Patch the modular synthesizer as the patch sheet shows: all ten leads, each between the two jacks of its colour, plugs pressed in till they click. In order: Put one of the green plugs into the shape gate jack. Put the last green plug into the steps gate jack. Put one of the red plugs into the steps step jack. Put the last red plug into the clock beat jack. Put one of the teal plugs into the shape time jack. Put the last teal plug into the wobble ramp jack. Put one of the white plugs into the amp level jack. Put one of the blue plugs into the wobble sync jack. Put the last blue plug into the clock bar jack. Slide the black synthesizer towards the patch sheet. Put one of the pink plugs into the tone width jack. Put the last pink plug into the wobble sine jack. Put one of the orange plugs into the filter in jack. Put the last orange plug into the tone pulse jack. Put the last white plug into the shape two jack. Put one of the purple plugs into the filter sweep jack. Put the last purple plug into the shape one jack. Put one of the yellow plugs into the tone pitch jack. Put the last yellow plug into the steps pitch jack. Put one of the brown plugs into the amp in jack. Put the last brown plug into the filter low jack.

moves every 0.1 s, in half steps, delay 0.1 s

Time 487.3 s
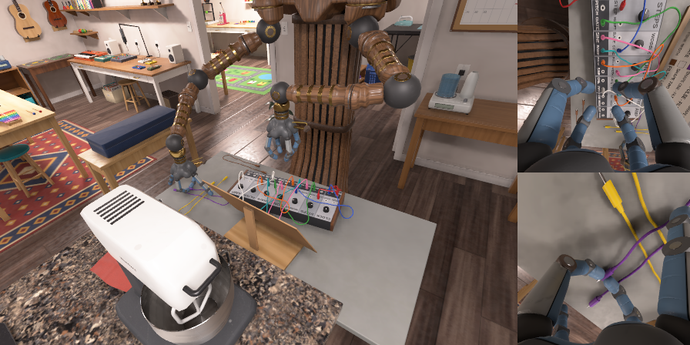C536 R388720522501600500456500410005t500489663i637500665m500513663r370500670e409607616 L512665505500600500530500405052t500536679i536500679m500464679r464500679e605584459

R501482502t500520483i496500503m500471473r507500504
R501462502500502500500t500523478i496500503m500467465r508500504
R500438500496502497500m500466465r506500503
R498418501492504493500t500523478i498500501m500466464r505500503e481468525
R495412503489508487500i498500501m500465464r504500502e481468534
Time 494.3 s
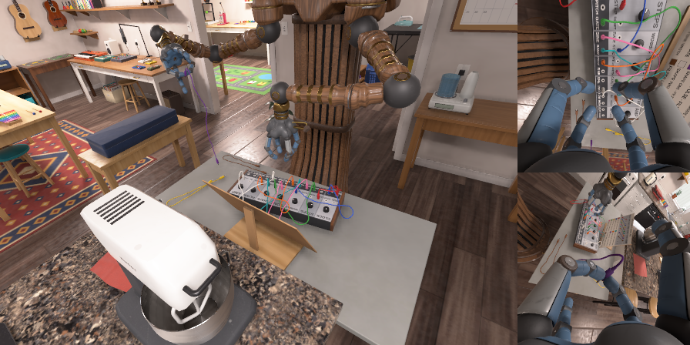C536 R403591583550557435421500439003t500490662i616500677m500513663r384500677e424596704 L512665505500600500530500405052t500536679i536500679m500464679r464500679e605584459

hold
hold
hold
hold
hold
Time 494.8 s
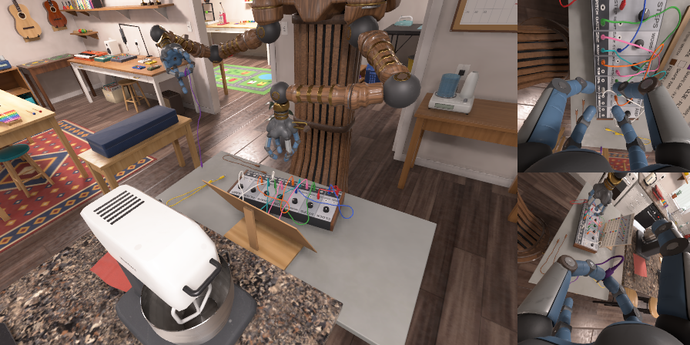C536 R403591583550557435421500439003t500490662i616500677m500513663r384500677e424596704 L512665505500600500530500405052t500536679i536500679m500464679r464500679e605584459

hold
R511508495
R521522489
R535542480e512530496
R548556467e515538495
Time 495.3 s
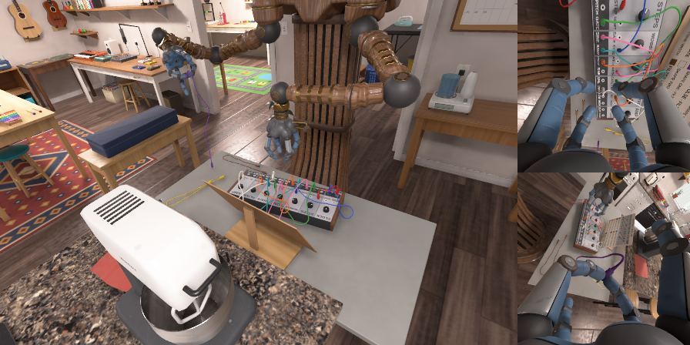C536 R407596580550557435421500439003t500490662i616500677m500513663r384500677e426600704 L512665505500600500530500405052t500536679i536500679m500464679r464500679e605584459

R565554450e509538487
R574544438t500523478m500464460
R579532430
R577526426e487524464 L502498499
R573538430e489524465 L496492500504494503500
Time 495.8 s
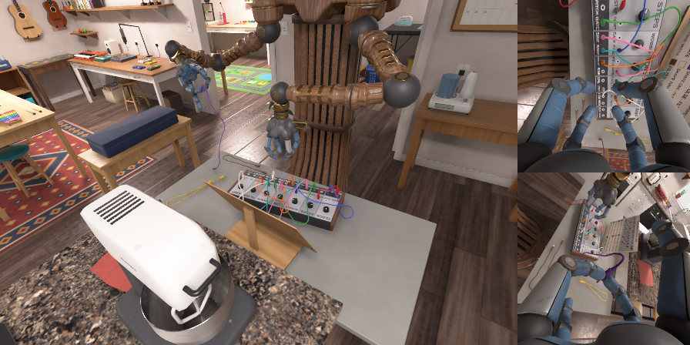C536 R426608562550557435421500439003t500490662i616500677m500513663r384500677e426609698 L512665505500600500530500405052t500536679i536500679m500464679r464500679e605584459

R567556438 L486484503506486504500
R557572445 L471472505513474507500
R549582451 L456460506519462511500
R546590457e519548475 L449452505521456512500
R541594462 L445450507525452510500
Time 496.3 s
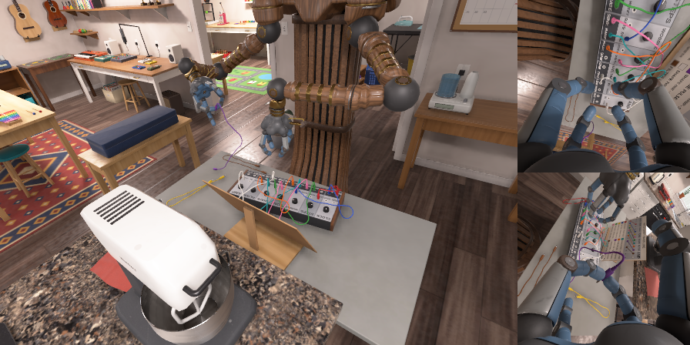C536 R441629547550557435421500439003t500490662i616500677m500513663r384500677e429622689 L501657506491599512555515418052t500536679i536500679m500464679r464500679e605589460

R539596465 L442448509529452508500
R537596466 L441448507530452507500e487520506
R535598467 L443450506530452505500e486520507
R533598468 L441450507531454505500e480526510
R532590471 L441452512534456501500e476526510
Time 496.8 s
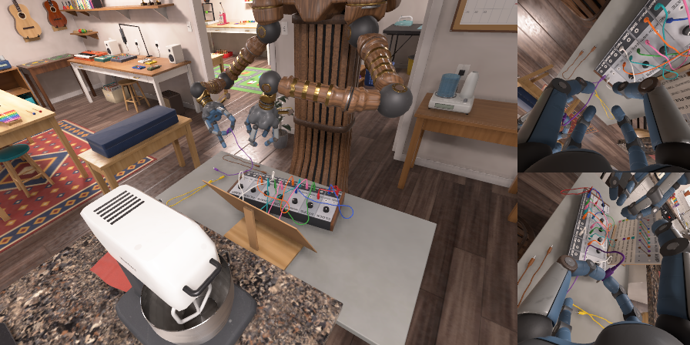C536 R450657537551557435421500439003t500490662i616500677m500513663r384500677e438635683 L484642509476592532583536458052t500536679i536500679m500464679r464500679e601595462

R531580473 L439460512536456500500e474526511
R522558480 L442476518531460500500
R514534488 L451496522526468498500
R508514498 L469512522515482499500
L483524520
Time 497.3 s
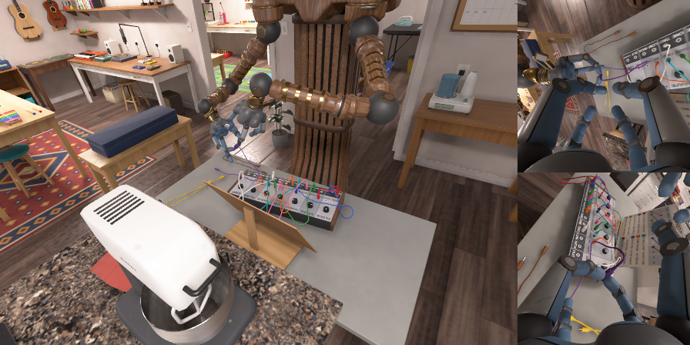C536 R455671532550557435421500439003t500490662i616500677m500513663r384500677e442641680 L469638514466582545592540497052t500536679i536500679m500464679r464500679e593602465

R503496501501500502500 L485538523501500502500
L480552532e479528515
L472566538e473530518
L470572542e469536522
L471570541e470536524
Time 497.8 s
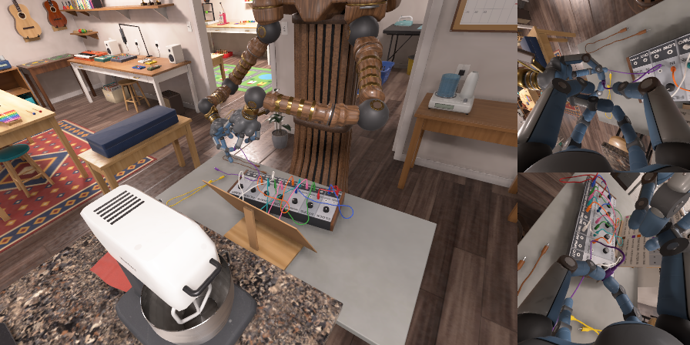C536 R455671532550558435421500439003t500490662i616500677m500513663r384500677e442641680 L462653523466582546592540497052t500536679i536500679m500464679r464500679e587610469

L476562537e475532521
R503498501 L483548529e481522516
L489530519
L497514508
hold
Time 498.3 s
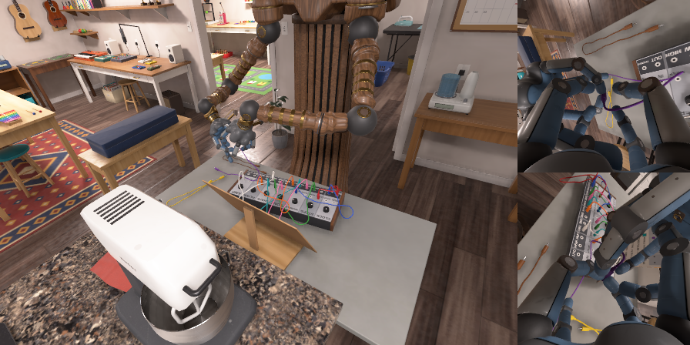C536 R455671532550558435421500439003t500490662i616500677m500513663r384500677e442641680 L457665530466582546592540497052t500536679i536500679m500464679r464500679e582615473

hold
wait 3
L503496501
hold
hold
hold
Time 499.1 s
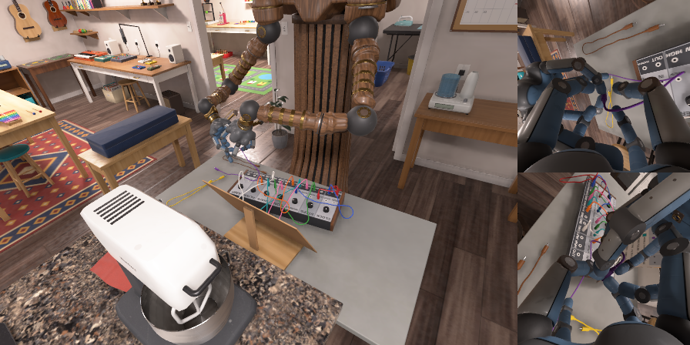C536 R455671532550557435421500439003t500490662i616500677m500513663r384500677e442641680 L457665530465582546592540497052t500536679i536500679m500464679r464500679e582615473

Lt500496500i495500500m500505500r504500500
hold
Lt500495500i495500500m500505500r505500500
Lt500495500i495500500m500505500r505500500
Li495500500m500505500r505500500
Lt500495500i495500500m500505500r505500500
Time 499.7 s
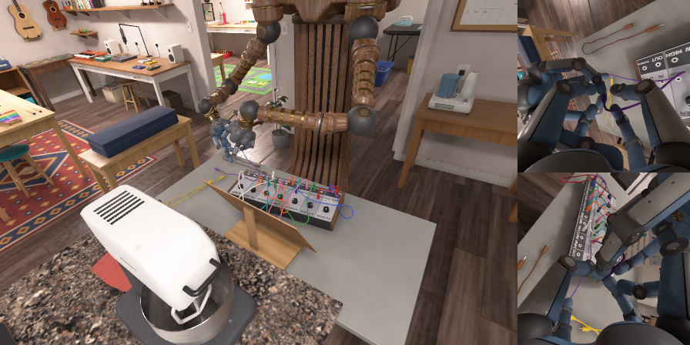C536 R455671532550557435421500439003t500490662i616500677m500513663r384500677e442641680 L457665530465582546592540497038t500529679i529500679m500471679r470500679e582615473

Rt500522479m500464459 Lt500495500i495500500m500505500r505500500
Li495500500m500505500r505500500
Lt500495500i495500500m500506500r505500500
Lt500495500i494500500m500506500r505500500
Lt500495500i494500500m500506500r505500500
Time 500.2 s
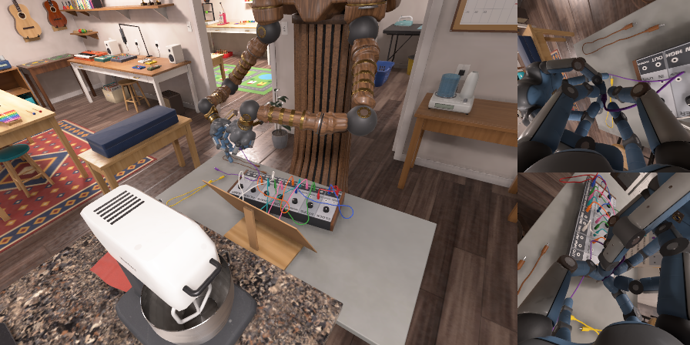C536 R455671532550557435421500439003t500490662i616500677m500513663r384500677e442641680 L457665530465582546592540497024t500522679i522500679m500478679r477500679e582615473

Lt500495500i494500500m500506500r505500500
Lt500495500i494500499m500506499r505500500
Lt500495500i493500499m500507499r506500500
Lt500495500i494500499m500506499r506500500
Lt500495500i495500500m500505500r506500500
